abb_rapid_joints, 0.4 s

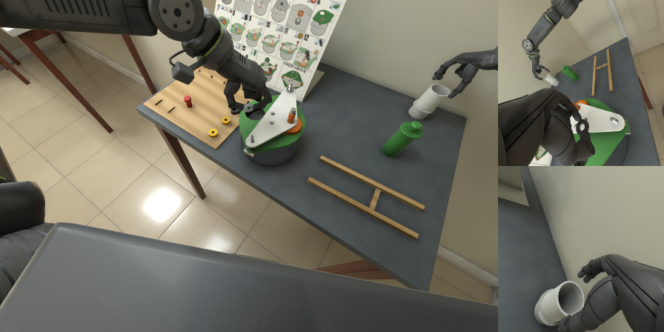R joints 93 45 -99 36 113 -53 -27, 687 -450 111, 0 0 -100, 98 20 0, 63, tips 13 2 104, 20 77 106, 5 77 105, -9 33 55, -18 33 50. L joints 123 47 -115 119 120 -44 -20, 425 67 183, 1 1 -100, -18 98 0, 9, tips 15 -25 91, 15 -55 91, 6 -38 53, -9 -36 47, -18 -35 43. Torso joints 683. Base. Head 10 60. Camera 120 11 486, 49 9 -87, 17 -98 0
T_ROB_R: MoveAbsJ [92.8,44.7,-99.5,35.7,113.0,-52.8,-26.8], vmax, fine, tool0;
T_ROB_R: g_MoveTo 62.9;
T_ROB_R: Set_thumb [12.7,1.5,104.4];
T_ROB_R: Set_index [19.9,76.9,105.5];
T_ROB_R: Set_middle [5.1,77.1,105.4];
T_ROB_R: Set_ring [-8.7,33.4,55.4];
T_ROB_R: Set_little [-17.7,33.0,50.0];
T_ROB_L: MoveAbsJ [122.6,46.6,-115.4,118.9,120.2,-43.7,-19.8], vmax, fine, tool0;
T_ROB_L: g_MoveTo 8.7;
T_ROB_L: Set_thumb [14.8,-24.9,90.6];
T_ROB_L: Set_index [14.6,-54.8,90.8];
T_ROB_L: Set_middle [5.5,-37.8,53.1];
T_ROB_L: Set_ring [-8.7,-35.6,47.2];
T_ROB_L: Set_little [-18.2,-35.1,43.0];
Set_torso [683.0];
Set_base [0.0,0.0,0.0];
Set_head [10.1,60.0];

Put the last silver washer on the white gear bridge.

T_ROB_R: MoveAbsJ [92.6,44.6,-99.5,35.6,113.0,-52.7,-26.8], vmax, fine, tool0;
T_ROB_R: g_MoveTo 63.0;
T_ROB_R: Set_thumb [12.6,1.5,104.4];
T_ROB_R: Set_index [20.6,77.1,105.5];
T_ROB_R: Set_ring [-8.8,33.3,55.4];
T_ROB_R: Set_little [-17.4,33.0,50.2];
T_ROB_L: MoveAbsJ [122.6,45.0,-120.0,126.6,111.5,-35.9,-10.4], vmax, fine, tool0;
T_ROB_L: g_MoveTo 0.0;
T_ROB_L: Set_thumb [15.3,-31.1,87.8];
T_ROB_L: Set_index [15.6,-49.0,88.5];
T_ROB_L: Set_middle [5.5,-37.3,53.3];
T_ROB_L: Set_ring [-8.9,-35.7,46.9];
T_ROB_L: Set_little [-17.9,-35.2,43.1];
Set_torso [683.8];
Set_base [0.1,0.0,0.0];
